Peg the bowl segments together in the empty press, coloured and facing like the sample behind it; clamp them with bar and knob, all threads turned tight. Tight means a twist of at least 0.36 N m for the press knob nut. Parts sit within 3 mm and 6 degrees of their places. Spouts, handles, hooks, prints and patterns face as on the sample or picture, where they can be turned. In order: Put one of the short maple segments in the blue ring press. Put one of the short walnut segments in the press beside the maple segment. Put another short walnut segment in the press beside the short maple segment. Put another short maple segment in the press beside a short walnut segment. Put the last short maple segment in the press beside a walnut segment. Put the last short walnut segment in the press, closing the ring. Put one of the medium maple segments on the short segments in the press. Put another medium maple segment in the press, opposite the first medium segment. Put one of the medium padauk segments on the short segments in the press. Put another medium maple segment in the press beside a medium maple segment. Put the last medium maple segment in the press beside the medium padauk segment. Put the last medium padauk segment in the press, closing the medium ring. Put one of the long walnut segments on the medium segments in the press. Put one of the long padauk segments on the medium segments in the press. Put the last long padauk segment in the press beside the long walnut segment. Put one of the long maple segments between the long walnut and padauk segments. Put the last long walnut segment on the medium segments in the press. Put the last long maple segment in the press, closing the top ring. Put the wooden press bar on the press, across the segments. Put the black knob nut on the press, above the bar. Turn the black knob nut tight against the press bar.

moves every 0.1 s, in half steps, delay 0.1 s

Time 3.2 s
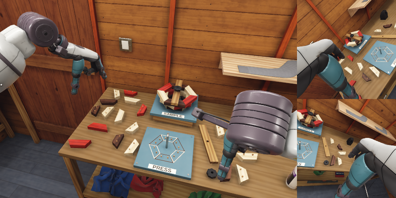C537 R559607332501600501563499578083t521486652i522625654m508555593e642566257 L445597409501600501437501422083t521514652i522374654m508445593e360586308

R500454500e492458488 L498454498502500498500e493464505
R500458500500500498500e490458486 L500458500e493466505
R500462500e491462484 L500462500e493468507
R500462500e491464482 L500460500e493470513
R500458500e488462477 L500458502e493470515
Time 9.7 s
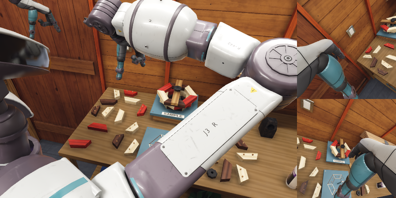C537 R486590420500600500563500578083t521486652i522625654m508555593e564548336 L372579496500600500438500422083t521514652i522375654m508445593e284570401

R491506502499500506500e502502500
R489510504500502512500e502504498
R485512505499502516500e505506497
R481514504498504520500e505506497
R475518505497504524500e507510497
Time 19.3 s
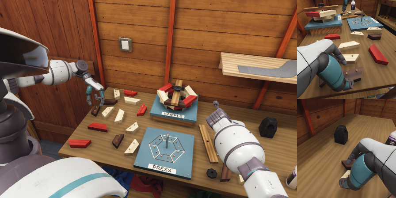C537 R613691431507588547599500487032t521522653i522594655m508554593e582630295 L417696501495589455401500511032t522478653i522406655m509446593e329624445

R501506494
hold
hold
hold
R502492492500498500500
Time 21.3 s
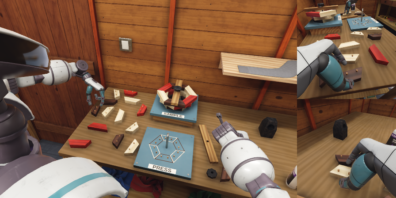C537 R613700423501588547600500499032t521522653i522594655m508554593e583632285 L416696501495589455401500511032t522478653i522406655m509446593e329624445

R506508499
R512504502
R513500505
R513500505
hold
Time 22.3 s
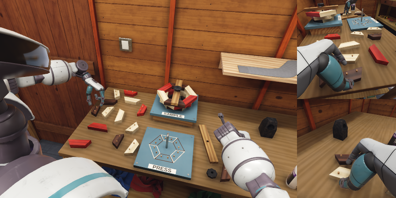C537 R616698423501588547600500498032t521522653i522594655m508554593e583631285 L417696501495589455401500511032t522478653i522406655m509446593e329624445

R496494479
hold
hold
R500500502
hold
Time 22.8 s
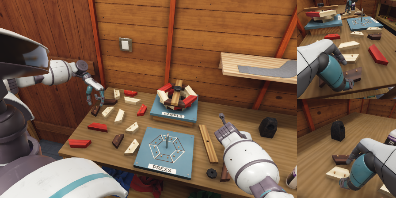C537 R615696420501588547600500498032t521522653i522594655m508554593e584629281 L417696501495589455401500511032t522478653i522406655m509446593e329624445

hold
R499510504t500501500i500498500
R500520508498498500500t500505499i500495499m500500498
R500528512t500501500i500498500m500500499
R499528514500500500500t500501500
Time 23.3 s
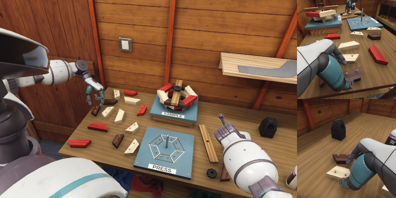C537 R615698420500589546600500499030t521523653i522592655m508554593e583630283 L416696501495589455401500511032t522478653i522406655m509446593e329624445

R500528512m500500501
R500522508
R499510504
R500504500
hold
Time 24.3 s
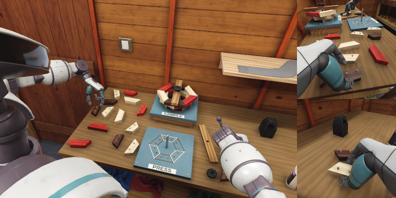C537 R615704423500589546600500499024t521527653i522589655m509554593e582634286 L417696501495589455401500511032t522478653i522406655m509446593e329624445

Rt500503500i500495500
Rt500503500i500495500
Ri500496499
R500498500t501512498i502488497m500500497
R500484500t502521495i503480494m500499496
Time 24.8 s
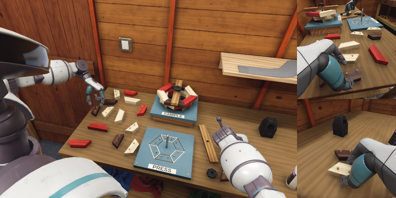C537 R615704423500589546600500499020t521529653i523585655m509554593e582634286 L417696501495589455401500511032t522478653i522406655m509446593e329624445

R496470499500496500500t502525493i503478493
R484464497500484500500t502525493i503476493m500500496e510474478
R471470492500472500500m500500496e513470466
R467476490500464500500m500500496
R463484491500462502500i504476493m500500496
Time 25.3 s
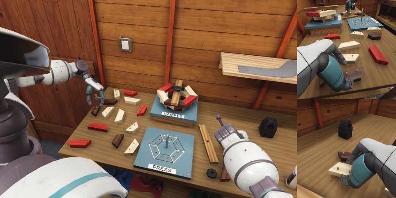C537 R609697422493589545599500517017t521531653i523584654m509554585e584628279 L416696501495589455401500511032t522478653i522406655m509446593e329624445

R463486491500460502500
R461488491500460502500m500500496
R461490491502460502500
R463492491502462502500m500501497e505474474
R463492491500462500500e506470481
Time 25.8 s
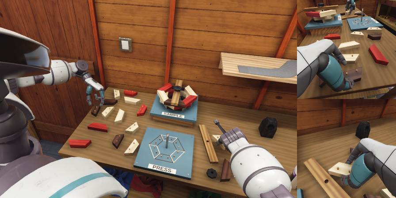C537 R599694420478589540588500548017t521531653i523584654m509554581e585624272 L417696501495589455401500511032t522478653i522406655m509446593e329624445

R461490491500460500500
R461496491500460502500m500501499
R461494492502460502500
R461494492500460502500
R461494492500460502500
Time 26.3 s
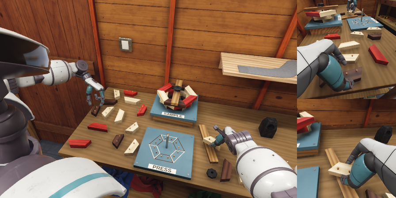C537 R588692417465589530565500576018t521531653i523584654m509556579e586618269 L417696501495589455401500511032t522478653i522406655m509446593e329624445

R461494492500460502500
R461494492500462502500
R459494492500462502500
R459496492500460502500
R458496494500460502500
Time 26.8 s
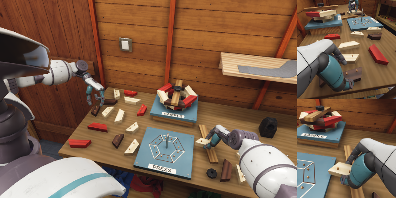C537 R577691414457589516534500594018t521531653i523584654m509556579e587616270 L417696501495589455401500511032t522478653i522406655m509446593e329624445

R458496494500460502500e498512520
R458494494500460502500e497510524
R458494494500462502500e497514526
R458496494500462502500e497516528
R459498492500462502500
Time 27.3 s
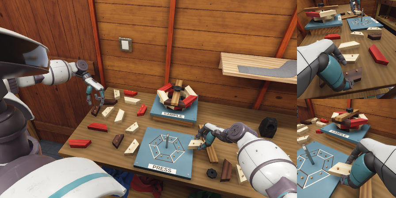C537 R566689412454589500499500600018t521531653i523584654m509556579e586619276 L417696501495589455401500511032t522478653i522406655m509446593e329624445

R458494494500462500500
R458494494498460500500
R457498492498460502500
R456498494498462502500
R458498494500462502500e496502544
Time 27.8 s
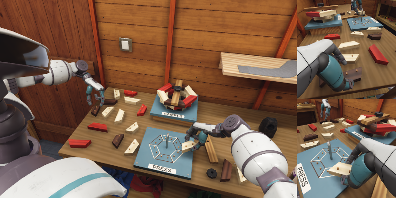C537 R554689409457589483463500593018t521531653i523584654m509556579e585623284 L417696501495589455401500511032t522478653i522406655m509446593e329624445

R458498494500462500500
R458498494498464500500
R463500493498466500500
R472502497500474500500t504524493
R482504499500484502500
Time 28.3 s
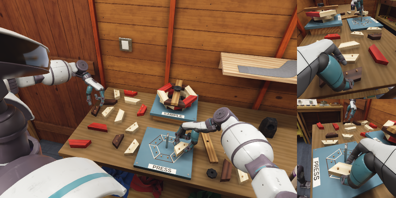C537 R544688407465589470434500575018t521531653i523584654m509556579e584624296 L416696501495589455401500511032t522478653i522406655m509446593e329624445

R490502498
R498500498498498500500
hold
hold
R495510505500498500500
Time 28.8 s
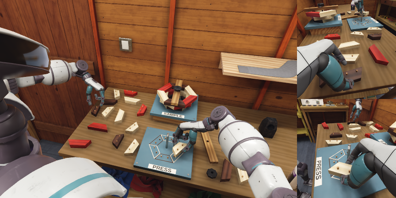C537 R542689407466588467431500572018t522531653i523584655m509556579e583625298 L417696501495589455401500511032t522478653i522406655m509446593e329624445

R492518509500494500500
R493524507
R497524504498498500500
R500524500
R500520500
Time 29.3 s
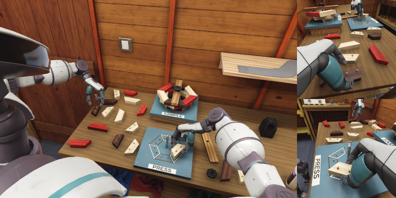C537 R541694408467588466428501570018t522531653i523584655m509556579e582628301 L417696501495589455401500511032t522478653i522406655m509446593e329624445

R500514500
R500506500
R500504500e502494500
R500506500
R500508500
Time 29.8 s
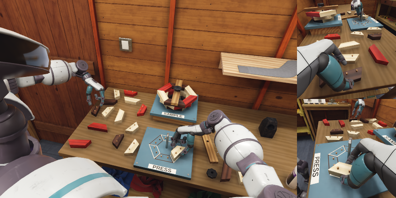C537 R541697408467588466428501570018t522531653i523584655m509556579e581629302 L417696501495589455401500511032t522478653i522406655m509446593e329624445

R498508500
R500508500
R500512500
R500510500
R502508500
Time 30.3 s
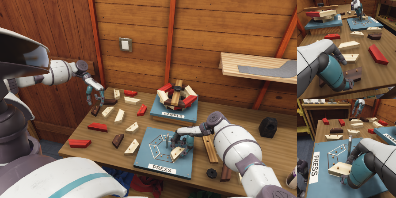C537 R541700408467588466429501570018t522531653i523584655m509556579e581630302 L416696501495589455401500511032t522478653i522406655m509446593e329624445

hold
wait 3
Rt501518496i502482496
R500502498t500506499i500494499
Rt500499500i500501500
R500502500
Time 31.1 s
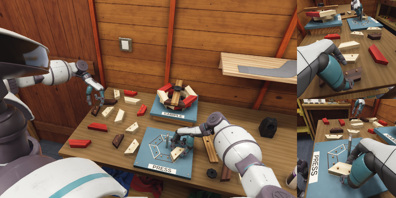C537 R541700408467588466428500570019t522530653i523585655m509556579e581630302 L416696501495589455401500511032t522478653i522406655m509446593e329624445

R500500500t500499500
R500496500i500500499
R500482500t500497500i500502500
R500464500t500493500i499507500m500499504
R500434500t500493500i499508500m500500507e511468494
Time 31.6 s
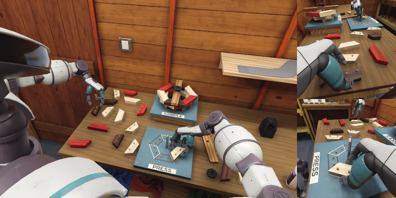C537 R541697408467588466428501570024t522527653i523588654m509556579e581630302 L417696501495589455401500511032t522478653i522406655m509446593e329624445

R496414501t500496500i499505500m500500507e513458494
R487398504500498500500m500500508e510456500
R474398507500494500500m500500507e506460509
R446420516500490500500m500499505e500470531
R418450525500484502500m500500503e492486551
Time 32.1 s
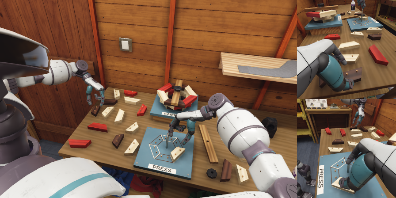C537 R537673409469589466427501568032t522522653i522594655m509555591e584619302 L417696501495589455401500511032t522478653i522406655m509446593e329624445

R400478532500482502500e483498568
R393496537500482500500m500500501e475506575
R393516539500482500500e468514579
R395528537500484500500e462522580
R401538538500486502500e459526576
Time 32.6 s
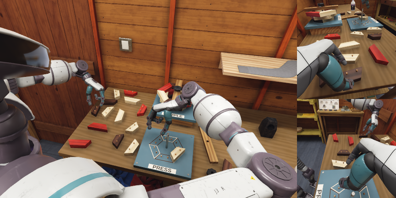C537 R510671419475588461416501555032t522522653i522594655m509554593e579619320 L416696501495589455401499511032t522478653i522406655m509446593e329624445

R405544539500486502500e455528575
R405552537500486500500e449530574
R405552537502486498500e446530571
R405550537502486500500e442530570
R406552533502486500500e436532569
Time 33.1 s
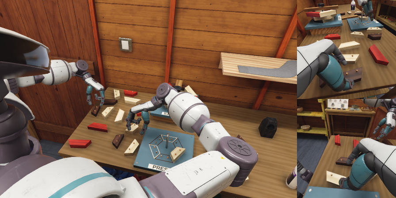C537 R484683429481588457409501542032t522522653i522594655m509554593e566626341 L417696501495589455401500511032t522478653i522406655m509446593e329624445

R410550532502486500500e435528565
R419542529502486500500e436522559
R439538519500490500500
R463526513502494500500
R485512505
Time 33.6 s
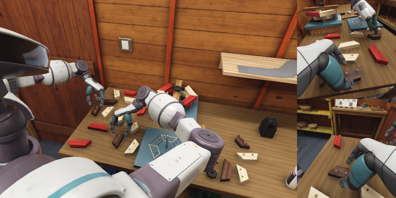C537 R463695437485588455405500531032t522522653i522594655m509554593e549633358 L416696501495589455401500511032t522478653i522406655m509446593e329624445

R496504499
hold
hold
R498508498500498500500t500501500i500499500
R495518493t500503500i500497500
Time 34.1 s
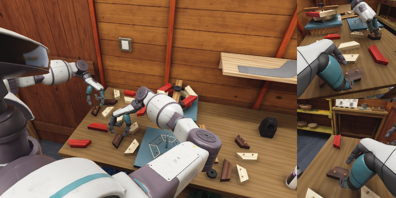C537 R462696437485588456405500531032t522522653i522594655m509554593e547635359 L417696501495589455401500511032t522478653i522406655m509446593e329624445

R494528489t500507499i501493499m500500497
R496530489t500501500i500499500m499500500
R498526489m500500501
R498522491
R499512496
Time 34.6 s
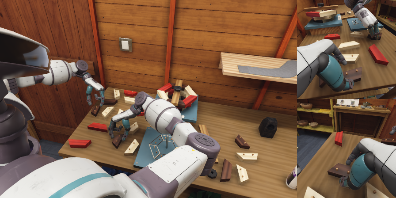C537 R461703434486588455405500530028t522525653i522592655m508554593e547638358 L417696501495589455401500511032t522478653i522406655m509446593e329624445

R500504498
Re504492501
hold
hold
R500502500t500501500i500499500
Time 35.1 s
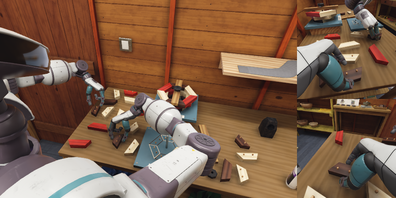C537 R461704434486588455405500530028t522524653i522592655m509554593e547638357 L417696501495589455401500511032t522478653i522406655m509446593e329624445

Rt499504500i500495500
R500502500
Rt500504500i501495500
Rt500503500i500495500
Rt500503500i500496500
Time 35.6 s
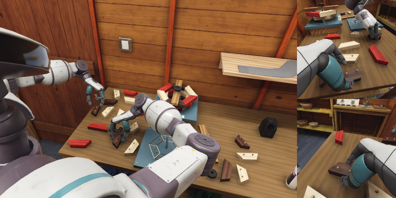C537 R461704434486588455405500530022t521528653i523587655m509554593e547639357 L417696501495589455401500511032t522478653i522406655m509446593e329624445

Rt500499500i500499500
R500498500t501509498i501492498m500500498
R500484500t502518496i503483496m500499496
R500466500t502524494i503477494
R504440499500504500500i503478493m500500496
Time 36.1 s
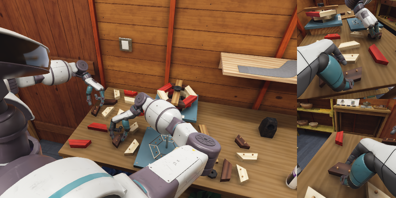C537 R461702434486588455405500530018t521530653i523584654m509554590e547638357 L417696501495589455401500511032t522478653i522406655m509446593e329624445

R511418496500508500500t502524494i504476493m500500496e532460490
R525406488500516500500m500500496e550450471
R539412479500524502500i504477493m500500496e562454451
R552438473500532502500m500500496
R556464472500536502500
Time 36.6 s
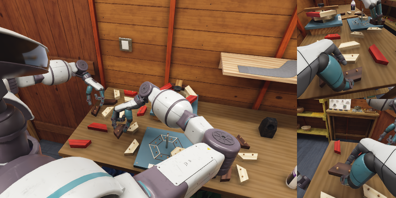C537 R467680431480589459410500544018t521531653i524584654m509554584e558628351 L416696501495589455401500511032t522478653i522406655m509446593e329624445

R559484471500538502500m500500496
R557494470498538500500e557488413
R557500470498538500500e551486414
R557500470500538502500t504525493m500502499e547486413
R557500470500536502500e543486413
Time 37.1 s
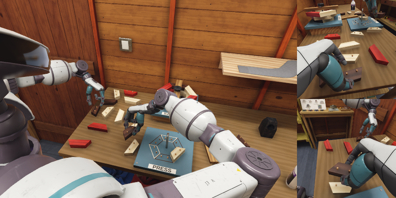C537 R482677423466588468431500573018t521531653i524584654m509554580e574623328 L417696501495589455401500511032t522478653i522406655m509446593e329624445

R557502470500536500500e537484413
R557500470500538500500e533480413
R557500470500538500500
R555502470500536500500
R555498470500536500500
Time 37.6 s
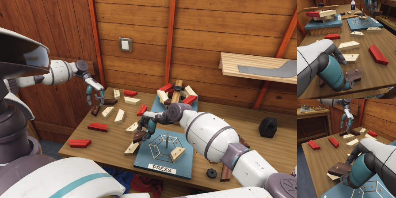C537 R497677415457588481461500592018t521531653i524584654m509556579e583619304 L417696501495589455401500511032t522478653i522406655m509446593e329624445

R557500470500538500500
R557502470500538498500
R555502468500538498500e511480423
R555500470500536500500e506482426
R553506469500536500500e502492427
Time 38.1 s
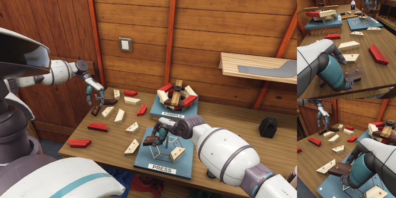C537 R512677407453588498495500600018t522531653i524584654m509556579e587614282 L417696501495589455401500511032t522478653i522406655m509446593e329624445

R553516469500538500500
R548536471500534500500
R543548478500528500500
R525548486500518500500
R511538494500510498500
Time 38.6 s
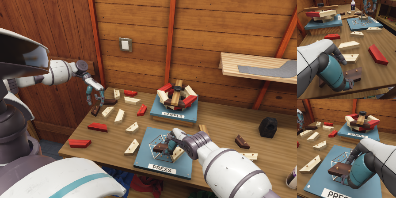C537 R524685400454588512525500597018t522531653i524584654m509556579e586616265 L417696501495589455401500511032t522478653i522406655m509446593e329624445

R502522500
hold
hold
hold
R502508502500498502500 L498512498t500499500i500501500
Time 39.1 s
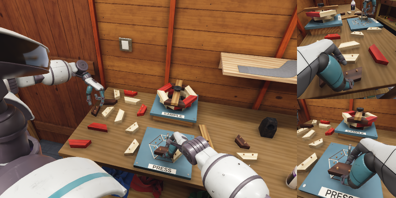C537 R525689400455588513528500596018t522531653i524584654m509556579e585619263 L417696501495589455401500511032t522478653i522406655m509446593e329624445

R503516507497496504500 L496524497500502500500t500498500i500502500m500500499
R501522506497498504500 L497532495t500493499i500507499m500500497
R501522504e500502508 L500532492500502500500t500499500i500501500m500501500
R502522500 L498530487m500500501
R504516501 L500522488
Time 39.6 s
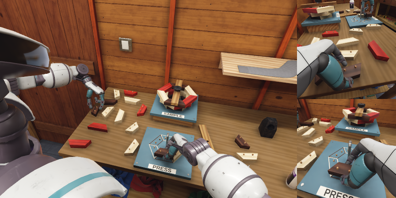C537 R525694401453588511526502596018t522531653i524584654m509556579e586620266 L416703499494589455401499512026t522474653i522409654m509446592e330626445

R502512500 L499512494
R502508500
R502506500
R502506502
R500506502
